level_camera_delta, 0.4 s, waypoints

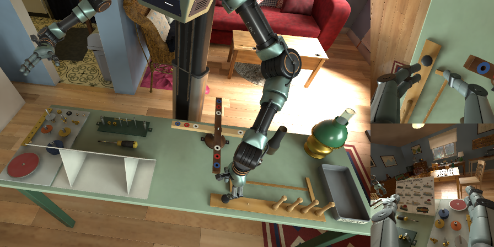R -609 597 802, 22 7 -97, -96 17 -21, 126, tips 0 -75 146, 12 74 147, -12 74 147. L 212 800 355, -4 100 0, -22 -1 97, 44, tips 0 31 146, 12 -30 147, -12 -30 147. Base. Camera 916, 4 76 64, 100 -5 0

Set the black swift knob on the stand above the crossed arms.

R500500501500500500500i500500500m500500500 L499530483500479496501t500500500i500500500m500500500 B500500500
